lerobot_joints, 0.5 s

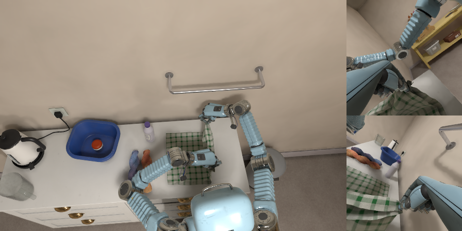R joints 67 31 -13 68 75 -84 -38, 653 -52 993, 0 0 -100, 39 92 0, 0, tips 18 75 126, 19 90 127, 7 69 67, -10 64 58, -22 62 51. L joints 50 44 -27 127 85 -70 -11, 388 -46 988, 2 -11 -99, -8 99 -12, 0, tips 18 -82 125, 18 -97 126, 6 -71 78, -9 -64 58, -22 -62 51. Torso joints 344. Camera -44 156 2232, 52 -2 -86, -7 -100 -2
{"right_j1.pos": 67.0, "right_j2.pos": 31.0, "right_j3.pos": -13.3, "right_j4.pos": 68.4, "right_j5.pos": 74.9, "right_j6.pos": -84.2, "right_j7.pos": -38.1, "right_grip.pos": 0, "right_thumb_x.pos": 18.3, "right_thumb_y.pos": 74.7, "right_thumb_z.pos": 126.1, "right_index_x.pos": 18.6, "right_index_y.pos": 90.1, "right_index_z.pos": 126.7, "right_middle_x.pos": 7.1, "right_middle_y.pos": 68.9, "right_middle_z.pos": 66.7, "right_ring_x.pos": -10.1, "right_ring_y.pos": 64.5, "right_ring_z.pos": 57.9, "right_little_x.pos": -22.1, "right_little_y.pos": 62.4, "right_little_z.pos": 50.7, "left_j1.pos": 49.6, "left_j2.pos": 43.8, "left_j3.pos": -27.1, "left_j4.pos": 127.2, "left_j5.pos": 85.4, "left_j6.pos": -69.5, "left_j7.pos": -11.2, "left_grip.pos": 0, "left_thumb_x.pos": 18.1, "left_thumb_y.pos": -82.1, "left_thumb_z.pos": 125.4, "left_index_x.pos": 17.5, "left_index_y.pos": -97.4, "left_index_z.pos": 126.0, "left_middle_x.pos": 6.5, "left_middle_y.pos": -70.7, "left_middle_z.pos": 78.2, "left_ring_x.pos": -9.4, "left_ring_y.pos": -64.1, "left_ring_z.pos": 57.9, "left_little_x.pos": -21.6, "left_little_y.pos": -62.4, "left_little_z.pos": 50.9, "t1.pos": 343.8}

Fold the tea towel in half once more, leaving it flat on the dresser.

{"right_j1.pos": 68.0, "right_j2.pos": 22.7, "right_j3.pos": -18.7, "right_j4.pos": 67.9, "right_j5.pos": 67.3, "right_j6.pos": -76.6, "right_j7.pos": -31.0, "right_grip.pos": 0, "right_thumb_x.pos": 18.0, "right_thumb_y.pos": 90.0, "right_thumb_z.pos": 119.7, "right_index_x.pos": 22.5, "right_index_y.pos": 70.6, "right_index_z.pos": 118.8, "right_middle_x.pos": 7.1, "right_middle_y.pos": 69.1, "right_middle_z.pos": 66.4, "right_ring_x.pos": -10.4, "right_ring_y.pos": 64.9, "right_ring_z.pos": 57.8, "right_little_x.pos": -21.3, "right_little_y.pos": 62.2, "right_little_z.pos": 50.8, "left_j1.pos": 30.7, "left_j2.pos": 52.5, "left_j3.pos": -13.7, "left_j4.pos": 129.5, "left_j5.pos": 92.8, "left_j6.pos": -65.2, "left_j7.pos": -23.8, "left_grip.pos": 0, "left_thumb_x.pos": 18.2, "left_thumb_y.pos": -96.9, "left_thumb_z.pos": 119.3, "left_index_x.pos": 20.2, "left_index_y.pos": -80.0, "left_index_z.pos": 120.1, "left_middle_x.pos": 7.3, "left_middle_y.pos": -70.0, "left_middle_z.pos": 74.2, "left_ring_x.pos": -9.6, "left_ring_y.pos": -64.1, "left_ring_z.pos": 58.7, "left_little_x.pos": -21.3, "left_little_y.pos": -62.2, "left_little_z.pos": 51.1, "t1.pos": 342.7}
